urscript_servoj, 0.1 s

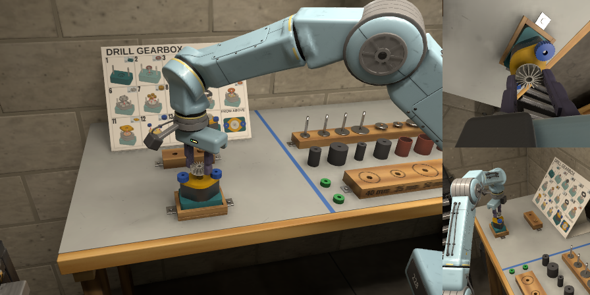R joints 4 44 -11 70 -14 79 76, 670 -107 114, 0 0 -100, -92 40 0, 37. Torso joints 472. Base. Camera 505 486 506, 15 -85 -50, -98 -18 1
servoj([0.0670, 0.7658, -0.1996, 1.2257, -0.2378, 1.3720, 1.3255])
rq_move(125)
set_torso([0.472])
set_base([0.000, 0.000, 0.0000])

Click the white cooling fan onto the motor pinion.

servoj([0.0668, 0.7721, -0.2012, 1.2300, -0.2306, 1.3601, 1.3357])
rq_move(255)
set_base([0.000, 0.000, -0.0001])
